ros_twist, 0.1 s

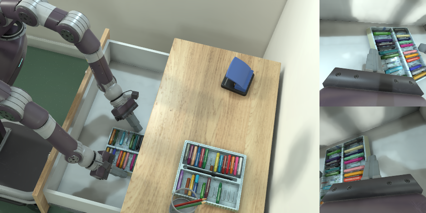R 632 -186 28, 75 11 -65, -1 -98 -18, 0. L 634 22 28, 69 -38 -61, -36 -92 17, 0. Camera 825 -795 1490, -8 54 -84, 97 24 7

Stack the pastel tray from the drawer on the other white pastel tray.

right_twist: {linear: {x: -0.029, y: -0.017, z: 0.097}, angular: {x: 0.00, y: 0.00, z: 0.00}}
right_gripper: {position: 0.000}
left_twist: {linear: {x: -0.024, y: -0.016, z: 0.099}, angular: {x: 0.00, y: 0.00, z: 0.00}}
left_gripper: {position: 0.000}
